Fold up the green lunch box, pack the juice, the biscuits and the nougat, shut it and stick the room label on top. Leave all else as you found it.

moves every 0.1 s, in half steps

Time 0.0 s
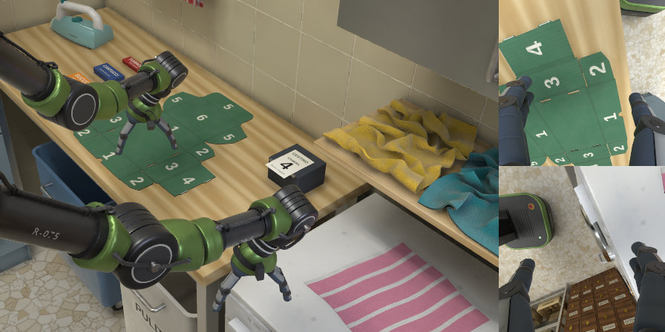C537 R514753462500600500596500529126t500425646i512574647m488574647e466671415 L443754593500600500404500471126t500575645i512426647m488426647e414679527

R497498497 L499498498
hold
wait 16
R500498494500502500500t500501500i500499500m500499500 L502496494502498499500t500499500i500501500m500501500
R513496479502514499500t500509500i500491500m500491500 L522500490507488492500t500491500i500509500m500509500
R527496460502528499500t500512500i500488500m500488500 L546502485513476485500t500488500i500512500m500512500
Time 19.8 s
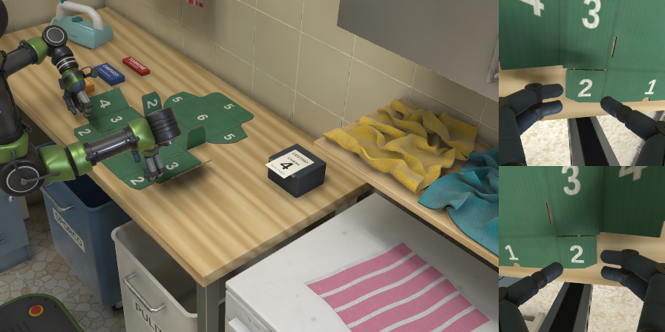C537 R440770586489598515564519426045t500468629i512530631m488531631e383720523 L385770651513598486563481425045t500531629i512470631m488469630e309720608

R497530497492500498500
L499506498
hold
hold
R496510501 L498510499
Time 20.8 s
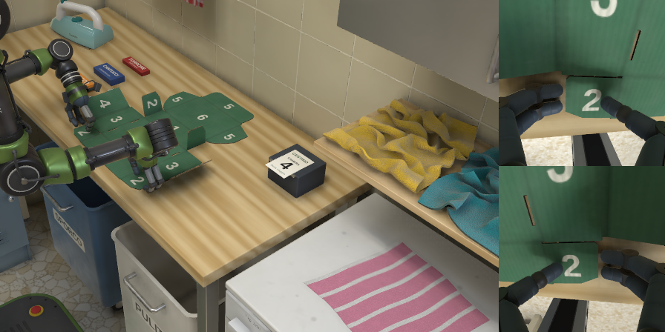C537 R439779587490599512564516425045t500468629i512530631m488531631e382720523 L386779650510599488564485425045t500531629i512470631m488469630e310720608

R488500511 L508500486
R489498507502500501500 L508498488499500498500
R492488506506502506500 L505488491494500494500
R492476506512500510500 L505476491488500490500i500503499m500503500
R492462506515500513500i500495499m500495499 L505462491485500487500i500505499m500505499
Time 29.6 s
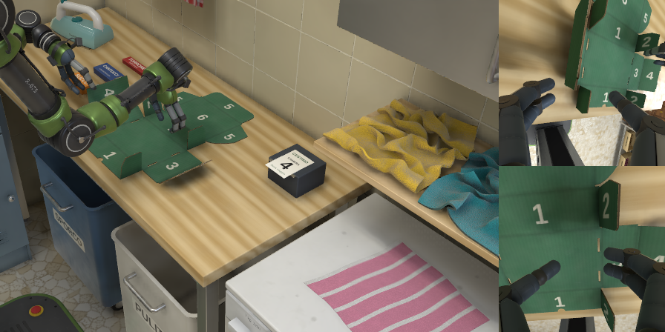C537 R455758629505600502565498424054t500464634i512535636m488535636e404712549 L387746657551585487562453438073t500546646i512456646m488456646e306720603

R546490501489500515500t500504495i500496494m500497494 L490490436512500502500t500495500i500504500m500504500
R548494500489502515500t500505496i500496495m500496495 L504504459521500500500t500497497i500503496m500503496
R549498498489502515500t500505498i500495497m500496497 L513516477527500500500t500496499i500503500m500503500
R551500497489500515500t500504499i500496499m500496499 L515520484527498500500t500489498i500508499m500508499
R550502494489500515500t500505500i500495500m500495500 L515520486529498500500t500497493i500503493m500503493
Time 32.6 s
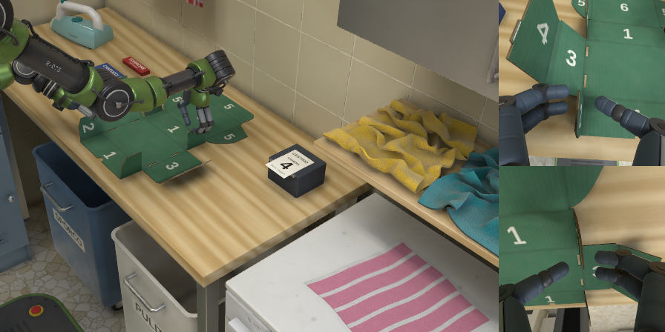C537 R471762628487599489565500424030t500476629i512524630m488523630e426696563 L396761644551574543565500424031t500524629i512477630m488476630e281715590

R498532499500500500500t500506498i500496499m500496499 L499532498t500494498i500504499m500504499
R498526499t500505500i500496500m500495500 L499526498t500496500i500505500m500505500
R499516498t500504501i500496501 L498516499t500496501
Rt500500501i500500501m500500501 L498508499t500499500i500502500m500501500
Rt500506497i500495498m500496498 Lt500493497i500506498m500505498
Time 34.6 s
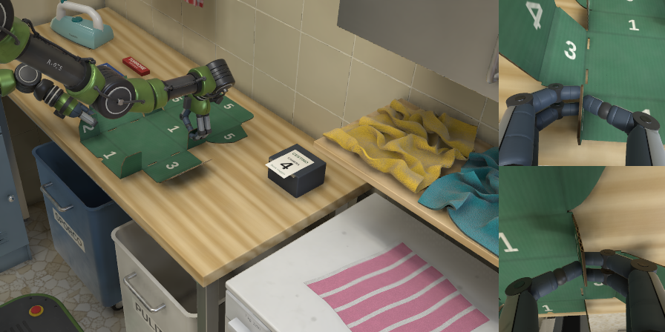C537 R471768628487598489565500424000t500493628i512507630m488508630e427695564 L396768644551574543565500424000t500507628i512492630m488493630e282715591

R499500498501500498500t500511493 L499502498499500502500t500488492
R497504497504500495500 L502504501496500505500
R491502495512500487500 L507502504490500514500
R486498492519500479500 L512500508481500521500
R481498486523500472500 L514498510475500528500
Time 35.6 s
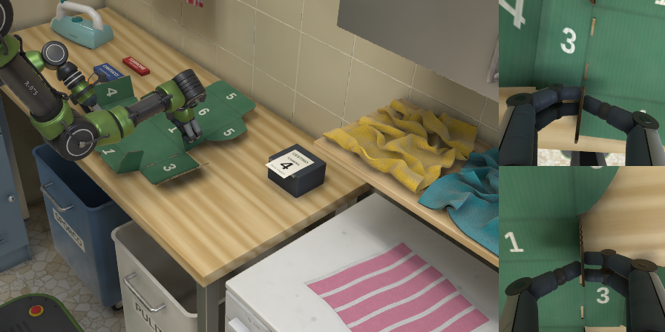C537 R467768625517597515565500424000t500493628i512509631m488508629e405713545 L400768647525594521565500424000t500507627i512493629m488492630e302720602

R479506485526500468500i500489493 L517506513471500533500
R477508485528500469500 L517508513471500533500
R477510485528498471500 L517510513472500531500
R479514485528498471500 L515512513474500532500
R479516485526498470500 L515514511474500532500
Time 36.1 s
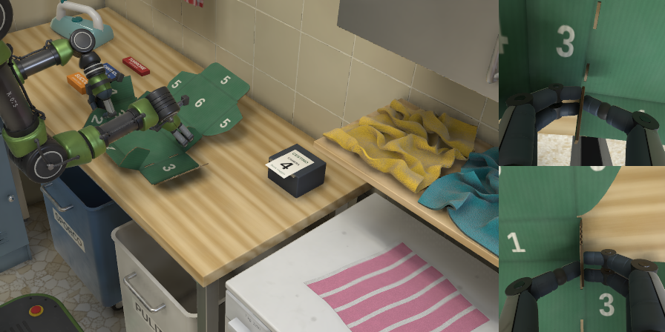C537 R464768623540585534565500424000t500493628i512509631m488508629e390719532 L403769650501600501565500424000t500507627i512493629m488492629e320719614

R481518486526500470500 L514514510474498530500
R485516489517500480500i500488492m500492497 L508512507481498521500
Lt500490494i500509496
hold
hold
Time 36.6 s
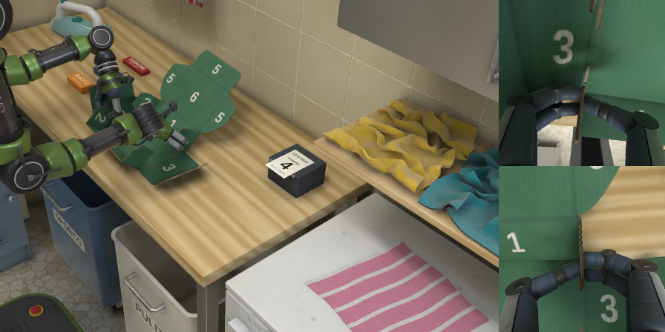C537 R462768621551574543564500423000t500493628i512509631m488508629e383720525 L405769651487599489565501424000t500507627i512493629m488492629e330716621

R488514492499500504500t500510494i500489493m500493497 L508510502498506499500t500491495i500508497m500510495
R477516485496502505500t500508495i500490494m500494498 L514516508498510499500t500492496m500509495
R473522479494500506500t500507496i500491494m500495498 L519522514498512499500t500493497i500507498m500508496
R473526479493498508500i500492495m500495498 L519524514500508500500t500494498m500507497
R475530480493494508500t500506496i500492496 L517528513i500506497
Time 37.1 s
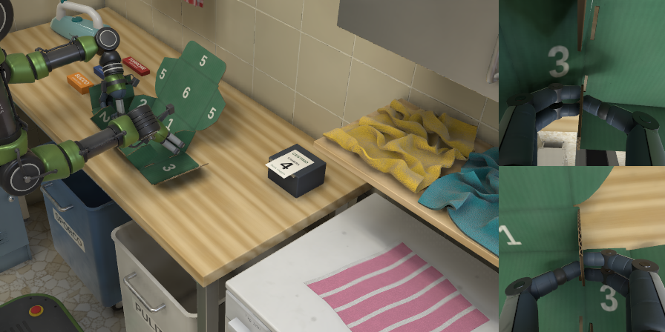C537 R459771619549577541564500423000t500493628i512508629m488508631e381720523 L408772653486598489560500420000t500507628i512492631m488492628e334715624

R478534483493492508500t500506497i500493497 L514530510t500495498m500506498
R481536486491490508500i500493498m500495497 L510532509
R485536489493490508500t500505497 L508532507
R490528493500498500500 L505524506m500505499
R493518496507508492500 L501516502
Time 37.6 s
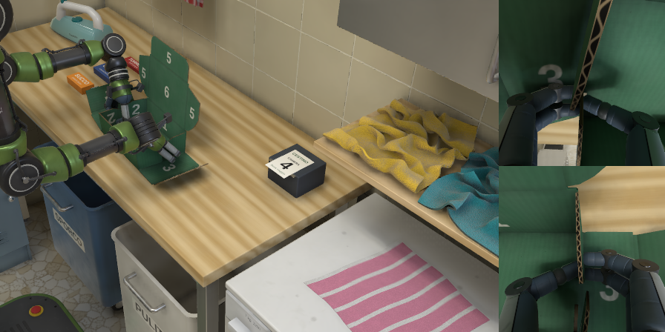C537 R456777616544580541568500426000t500493628i512509629m488508631e380720523 L411778655486598490560500420000t500507628i512492632m488492629e337713626

R494510498510518488500 Li500507495
R496506499509522490500t500505498i500494498
R496506499506516494500
hold
hold
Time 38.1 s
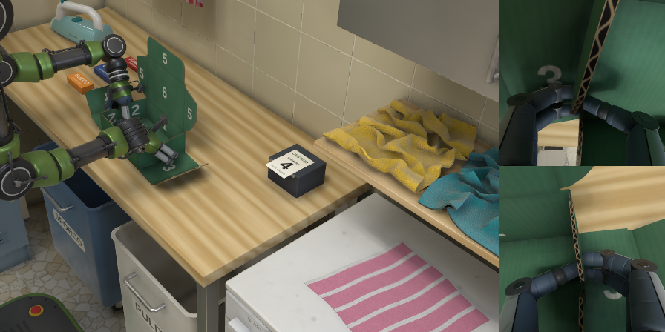C537 R456777616554575539559500419000t500493629i512507630m488508631e377720519 L411778656486598490560500420000t500507628i512492631m488492629e337713626

hold
L498504499t500497499i500505497m500503499
L498502499t500499500i500502499m500501500
Lt500501500i500499500m500499500
L500498500
L500490500503500497500t500502500i500498500m500498500
L498480499506500494500t500500499i500499500m500499500
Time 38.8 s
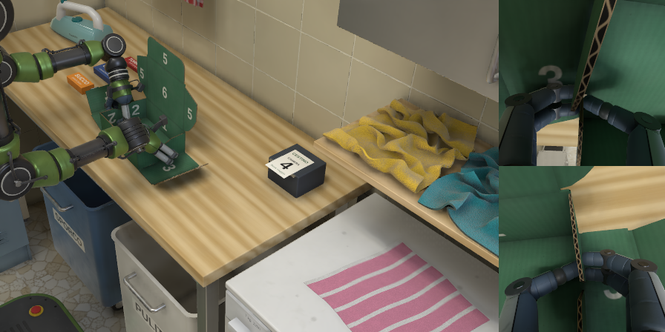C537 R456777616554575539558500419000t500493629i512507630m488508631e377720519 L411777656487599491560500420002t500510629i512490632m488491629e337713626

L498472499507500490500t500505500i500494500m500495500
L499468498508500488500i500495499
Ri500496498m500494496 L498458499511500485500t500511501i500490499m500490501
L496450499513500483500t500504500i500497499m500497501
L498440501515500479500t500509500i500493499m500492501
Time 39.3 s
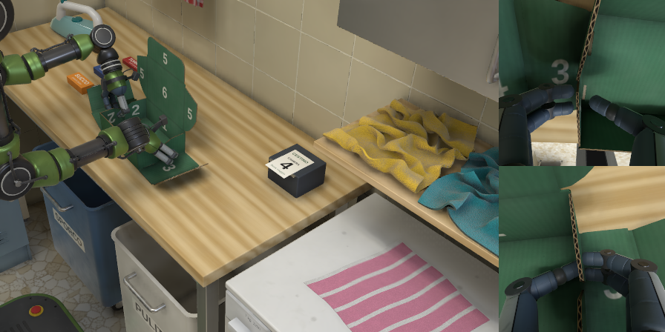C537 R456777616554575539558500419000t500493629i512507630m488508631e376720519 L411768656498600499560500420018t500518629i512482631m488483630e331716622

L495436503517500478500t500506500i500495500
L491426508520500475500
L487418515524500470500
L480412525524500468500i500499500
L476416530522500469500m500499500
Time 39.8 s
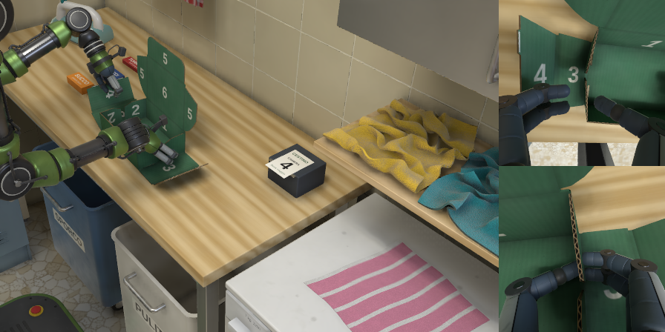C537 R456777616554575539559500419000t500493629i512507630m488508631e377720519 L409750660521597516560500420029t500524629i512478631m488478630e321719616

L480442523515500479500
hold
L498494501503500497500
hold
hold
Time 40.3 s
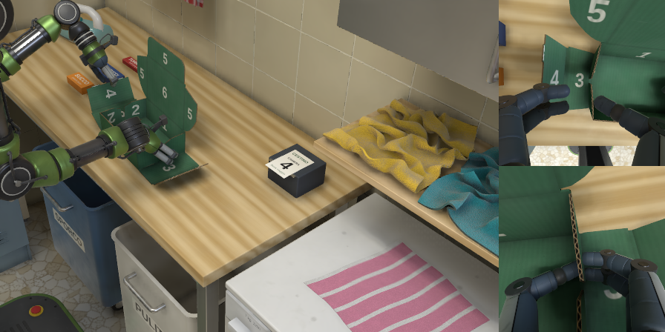C537 R456777616554575539558500419000t500493629i512507630m488508631e377720519 L407745662528594520560500420029t500524629i512477631m488477631e317719614

hold
Lt500507507i500494506m500494506
Lt500523516i500478515m500478515
Lt500540517i500460517m500460517
Ri500496499m500493495 Lt500541510i500456510m500456510
L498498499
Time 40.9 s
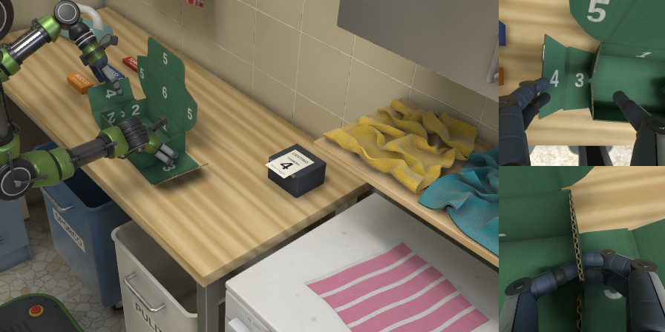C537 R456777616554575539558500419000t500493629i512508630m488508631e377720519 L407745662528594520560500420101t500559647i512441649m488441648e317719613

Lt500515498i500485498m500485498
Lt500507499
Lt500504499
L498498501t500499500i500501500m500501500
L483490514500500494500t500495501i500503501m500503501
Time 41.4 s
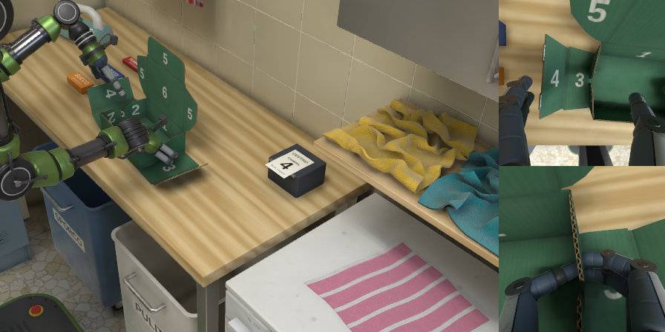C537 R456777616554575539558500419000t500493629i512507630m488508631e377720519 L407745662528594520560500420126t500575646i512427647m488427647e317719614

L469484528502498488500t500497500i500503500m500503500
L459482540501498482500t500499500i500501500m500502500
L458482544502498480500t500496501i500503501m500504501
L461488547499498481500t500497499i500503499m500504499
L467492546501496482500t500497499
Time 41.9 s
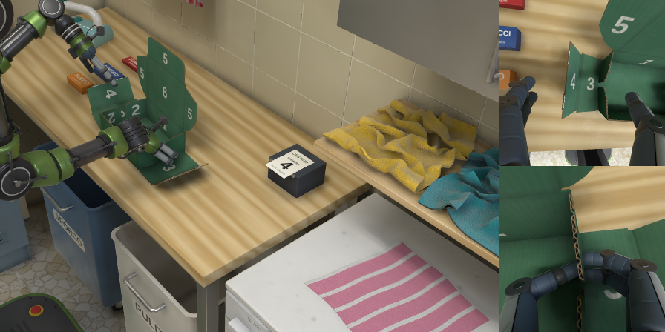C537 R456777616554575539559500419000t500493629i512507630m488508631e377720519 L399741671539590521560492421120t500569647i512431648m488432647e313720612

L474498551501496482500t500498499i500502499m500503499
L478502552501496482500t500496500i500504500m500504500
L481508555501498482500t500495500i500505500m500504500
L483514557501498482500m500505500
L484520560502498480500t500496500i500504500m500505500
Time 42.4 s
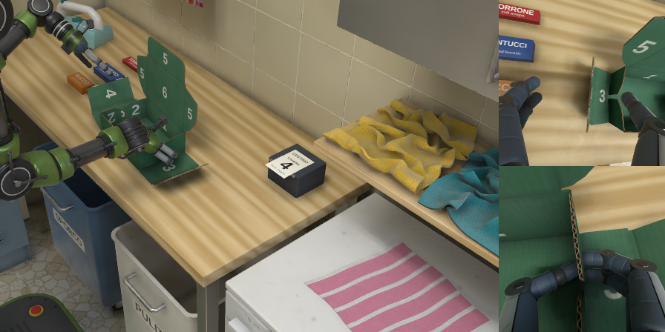C537 R456777616554575539558500419000t500493629i512507630m488508631e377720519 L395742683551583522560483422109t500563646i512437647m488438647e312720613

L487524557502496480500t500496500i500504500m500505500
L491528550501496482500t500496500i500504500m500504500
L498534541501498482500t500496500i500504500m500505500
L504542535501498482500t500496500i500504500m500504500
L508552528501496482500t500496500i500504500m500505500
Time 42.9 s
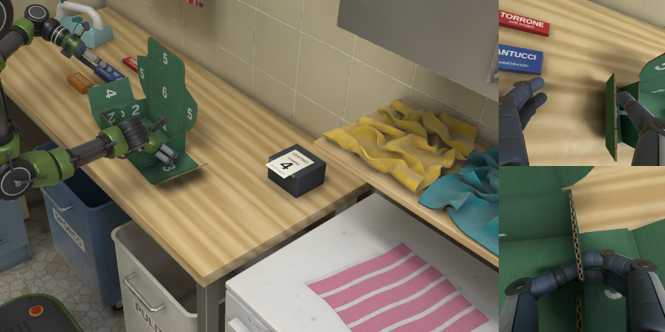C537 R456777616554575539558500419000t500493629i512507630m488508631e377720519 L394749695563574524558475423097t500558646i512443647m488445646e313719617

L514562523501496482500t500496500i500504500m500504500
L519564514501498482500t500496500i500505500m500505500
L527540494500498487500t500496500i500505500
L533508468498498493500t500496500i500505500m500504500
L536484450497500495500t500496500i500505500
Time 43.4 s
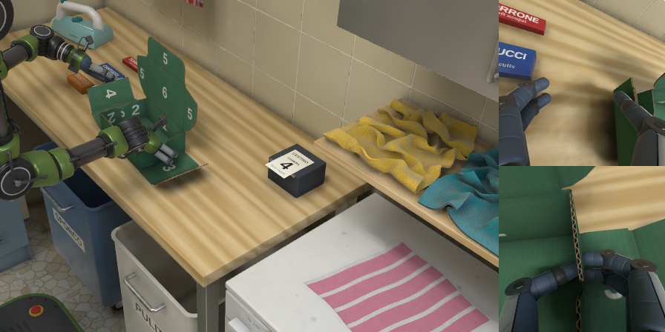C537 R456777616554575539558500419000t500493629i512507630m488508631e377720519 L399760696571566525557468424085t500552646i512449647m488450646e313719618

L538476445497500497500i500502500m500504500
L537474446497500497500t500493500i500505500m500507500
L538474449497500497500i500505500
L537478448497500497500t500491500i500507500m500508500
L539482447495500496500t500491499i500508500m500507500
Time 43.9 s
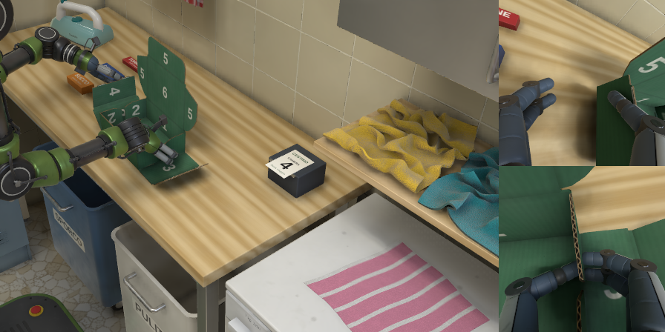C537 R456777616554575539558500419000t500493629i512507630m488508631e377720519 L408754684572565523556464425070t500544646i512456647m488458646e311720612

L537492446490500493500t500502500i500501500m500498500
L539502447485502487500t500506500i500498500
L539512447482502484500t500508500
L539518447478500483500t500506500m500497500
L537522448476500482500t500504500
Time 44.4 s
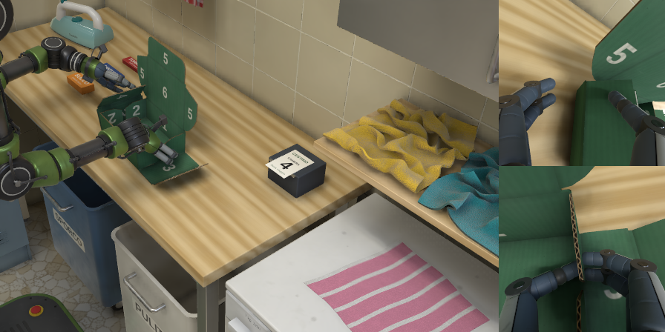C537 R456777616554575539558500419000t500493629i512507630m488508631e377720519 L417755672578561516552451430072t500546645i512456647m488457646e310720609

L534524450475500480500t500501500i500501500m500501500
L530526457472500477500t500495500i500503500m500504500
L526526464471500479500t500491500i500505500m500506500
L518522474492500493500t500490500i500506500m500507500
L515516479515500511500i500505500
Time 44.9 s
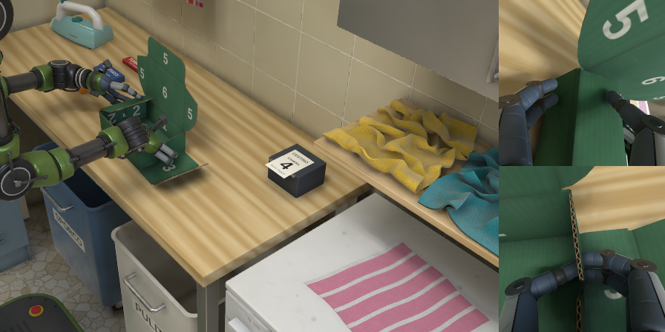C537 R456777616554575539558500419000t500493629i512507630m488508631e377720519 L423761663586551505544432441063t500540645i512460647m488461646e311720610

L509514484531500522500t500491499i500508499m500507499
L506512487536500527500i500507499m500507499
L505514491536500527500t500497500i500503500m500504500
L504514493534500527500t500496500i500504500m500506500
L502516494530500524500t500496500i500504500m500506500
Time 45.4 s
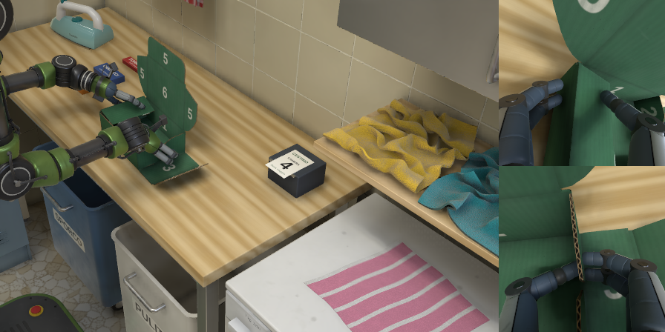C537 R456777616554575539558500419000t500493629i512507630m488508631e377720519 L425764661575563520554459427050t500533645i512467646m488466646e309720607

L501514496529500521500m500506500
L501514496527500521500t500496500i500504500m500506500
Ri500497499m500493494 L501514498525500520500t500496500i500504500
L499512498526500518500t500495499i500504499m500506499
L498512499524500518500t500494499i500505499m500506499
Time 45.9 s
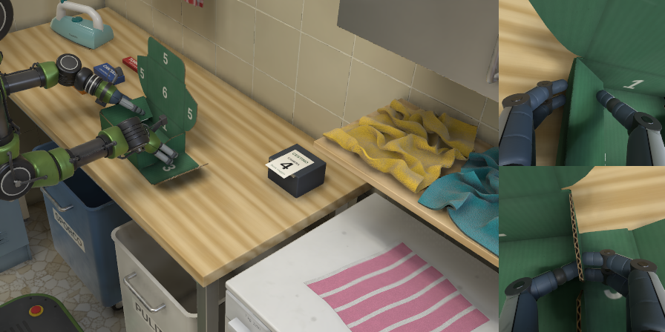C537 R456777616554575539558500419000t500493629i512507630m488508630e377720519 L425767661565568533559482421039t500528645i512473646m488472646e309720607

L498510499522500517500t500494499i500505499m500507499
L498508501518500516500t500494499i500505500m500507499
L496508501519500514500t500495499i500505500m500507499
L495508503517500513500t500495499i500505499
L495508503517500513500i500506499m500505499
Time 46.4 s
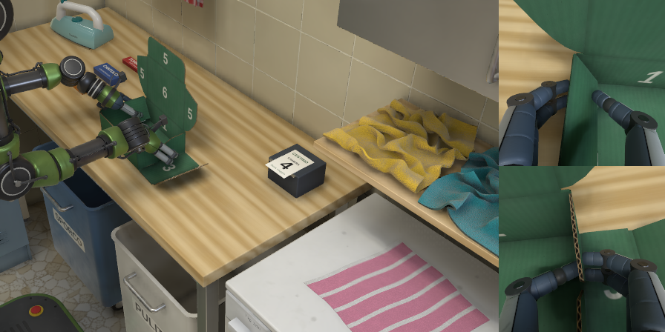C537 R456777616554575539558500419000t500493629i512508630m488508630e377720519 L424769662556569545560504420026t500522644i512478645m488479645e309720607

L494508505515500511500t500496500m500504500
L494508506515500511500t500496499
L494510506515500511500t500495500m500503500
L494508506510500509500t500495499
hold
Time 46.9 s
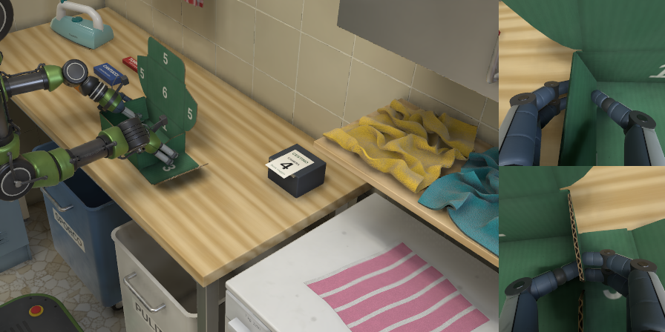C537 R456777616554575539558500419000t500493629i512507630m488508630e377720519 L424770663551568553559518421021t500520644i512482645m488483645e309720607

Li500502500
hold
hold
L495504503503502490500t500489496i500506498m500505498
L495504503505502483500t500485494i500509497m500509497
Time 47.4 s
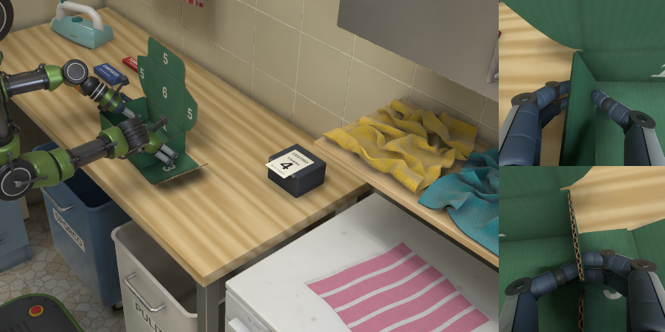C537 R456777616554575539558500419000t500493629i512507630m488508630e377720519 L423770663551567553558518421019t500520644i512483645m488485645e309720606

L493504504505504476500t500483493i500512496m500511496
L491502503505504476500t500483494i500512496
L493504504503502482500t500483494i500513496m500510497
L495506503503500490500t500482493
L497508503t500481492i500514495m500511497
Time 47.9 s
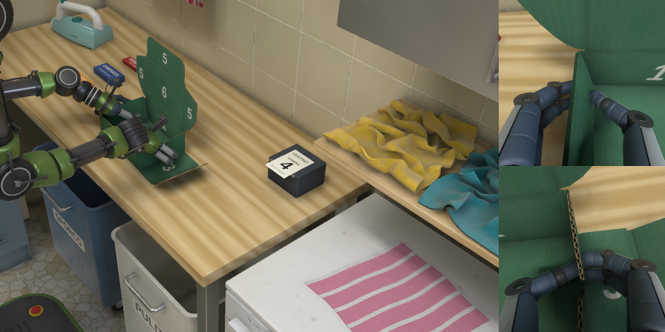C537 R456777616554575539559500419000t500493629i512507630m488509630e377720519 L423771663561558554559513420014t500517643i512485645m488488644e305720604

L498510501t500480491i500514494m500512496
L498514501t500479491i500515494
L498516501i500516493m500513495
L498518501t500479490i500517493m500514494
L498520501
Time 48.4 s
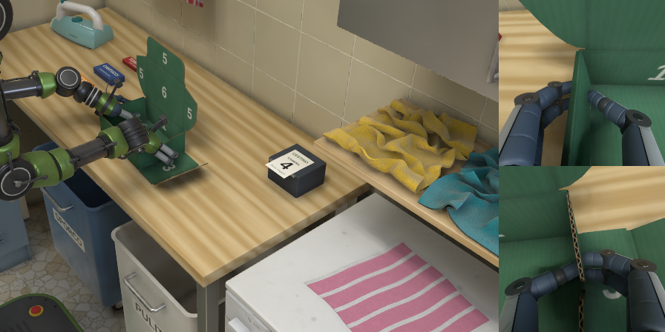C537 R456777616554575539559500419000t500493629i512507630m488509630e377720519 L423771663559559555560513421010t500514643i512486644m488488644e306720605

L498520501
hold
hold
Lt500481491m500515495
hold
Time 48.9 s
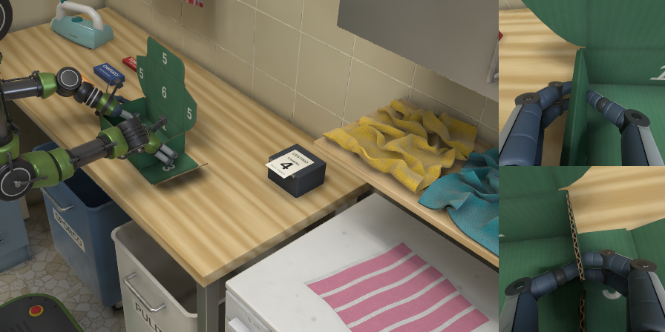C537 R456777616554575539558500419000t500493629i512507630m488509630e377720519 L423772663558559555561514422007t500512642i512487644m488489644e306720605

hold
hold
hold
hold
L498520501t500486493i500513495m500511495
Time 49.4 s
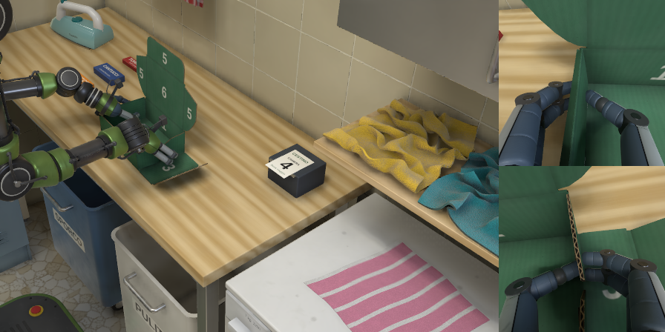C537 R456777616554575539558500419000t500493629i512507630m488509630e377720519 L423772663558559555561514422007t500512642i512487644m488489644e306720605

L498522501t500489495i500511497m500509497
R498508499 L498526501t500491497i500509498m500507498
L498528499t500492497i500507498m500506498
L498530499t500495498i500506498m500505499
L498530499m500504499
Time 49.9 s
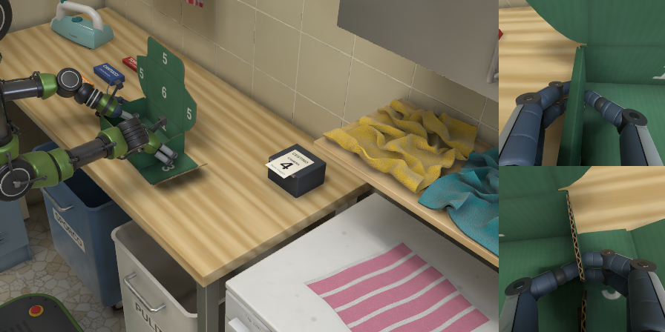C537 R456777615554575539558500419000t500493629i512507630m488509630e377720519 L423773664557560556561514422005t500510642i512486645m488489645e306720605

L498530499t500497499i500506498
Li500506498m500504499
Lt500498499i500506498
Lm500504499
Li500506499
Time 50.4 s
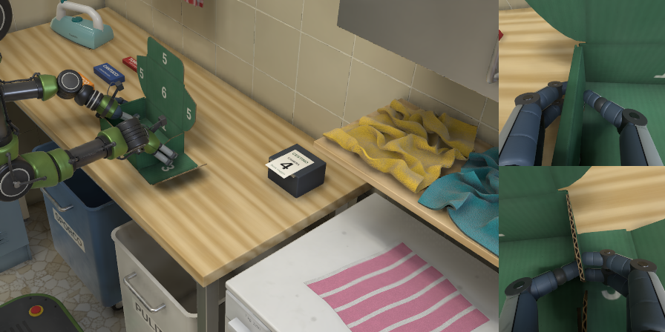C537 R455777615554575539558500419000t500493629i512507630m488509630e377720519 L423773663557559557561515422006t500509642i512485645m488488645e307720605

Lt500499500
Li500506498
Lm500504498
hold
Li500504499m500503499
Lt500499500i500502500m500501500
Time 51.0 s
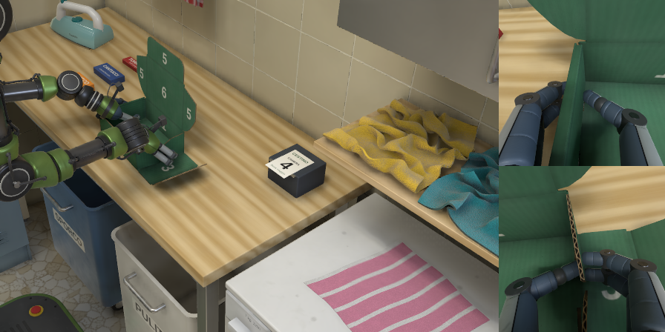C537 R455777615554575539558500419000t500493629i512507630m488509630e376720519 L423774663557559557562515423007t500509642i512485646m488487645e306720605

L496518501t500501500i500499500m500499500
L495510503t500503500i500498500m500498500
L495502503t500501500i500501500m500501500
L497492503t500502500i500499500m500499500
L498486501t500504501i500497500m500497500
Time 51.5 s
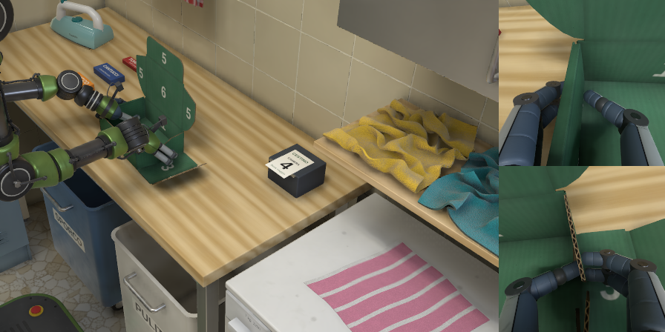C537 R456777616554575539558500419000t500493629i512507630m488509630e376720519 L423774664558559556561514422012t500511642i512482647m488484646e306720605

L498482501t500510502i500492500m500491500
L498480499t500508502i500495499m500493500
L496480499t500512502i500491500m500490500
L498482499t500508501i500497500m500496500
L498482499t500509501i500495500m500494500
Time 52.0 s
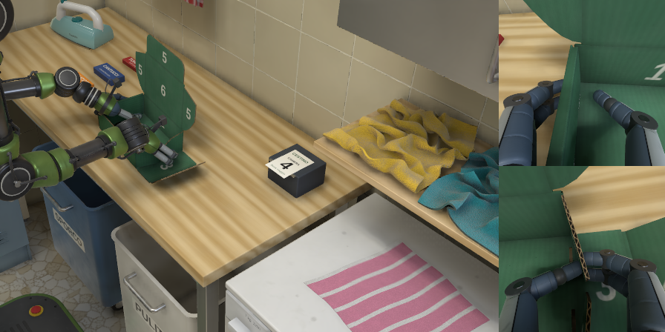C537 R456777616554575539559500419000t500493629i512507630m488509630e376720519 L423771663560557556560513421033t500524645i512473646m488474646e305720604

L498484501t500506501
L498486501i500498500
hold
hold
hold
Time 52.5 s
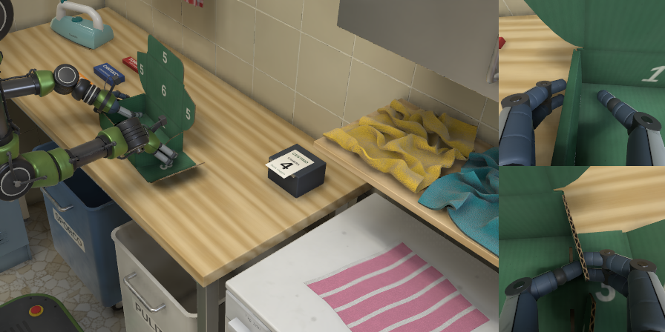C537 R455777616554575539559500419000t500493629i512507630m488509630e376720519 L422768664561557555559513421042t500530646i512471646m488471646e304720604

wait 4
L501500498
hold
hold
R501506498499500502500t500502499i500498499m500496497 L496466507494502506500
R501504498497502503500t500500501i500499500m500499500 L490432512490502514500
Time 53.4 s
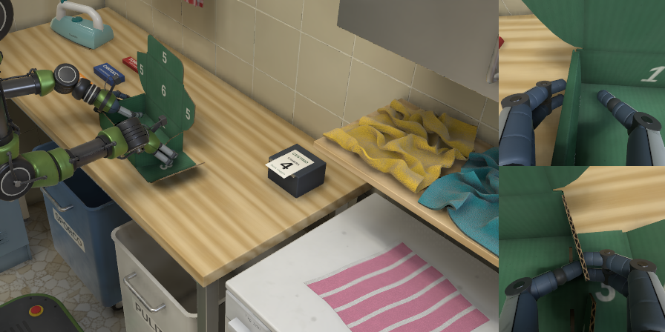C537 R456777616554575539558500419000t500493629i512507630m488510630e377720519 L423767664561558554559512420042t500530646i512471646m488471646e305720604

R501504498496502505500t500498500i500502500m500501500 L482414497492500512500
R499500498496500505500t500499500i500501500 L480422469495500509500t500501500i500499501
R499490498497498503500t500498500i500502500m500501499 L497448441490498514500
R499480498500494500500t500500499i500501500m500500499 L521468423482498519500t500502500i500498500m500499500
R500470500501494498500t500490500i500509500m500509499 L533486424475498526500
